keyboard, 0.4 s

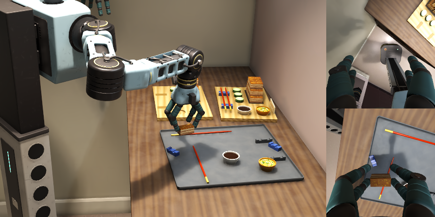R 75 674 1330, -3 100 8, 91 0 41, 40, tips 19 -28 131, 19 28 131, -19 30 132, -19 -30 132. L -265 454 1899, 0 100 0, 65 0 -76, 112, tips 19 66 131, 19 -66 131, -19 -66 131, -19 66 131. Base. Camera 789, 1 43 90, 100 -2 0

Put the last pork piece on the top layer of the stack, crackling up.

R> d11 r14 w77 q31 middle 0 -1 -1 ring 0 1 -1 L> d1
